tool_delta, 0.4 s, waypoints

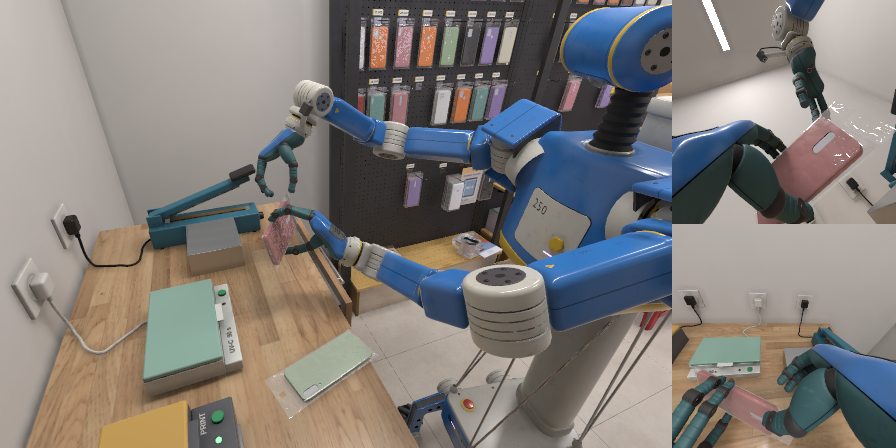R -126 340 732, 14 84 -52, -97 23 11, 40, tips 15 19 124, 21 74 125, 4 74 125. L -111 403 641, -96 25 10, 25 97 -2, 74, tips 15 -2 125, 21 -91 125, 4 -91 125. Base. Camera 567, 1 51 86, 100 -1 0

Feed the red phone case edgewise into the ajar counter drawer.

R501500501t501500500i500500500m500500500 L501498499503501501485t500484500i500510500m500506500
